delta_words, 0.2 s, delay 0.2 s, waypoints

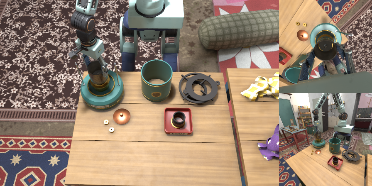R -217 922 686, 0 100 0, -86 0 52, 81. Base. Camera 1134, -2 86 52, 100 3 0

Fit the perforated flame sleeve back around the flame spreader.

R down 10 tipaway 0 close 9 B500500500
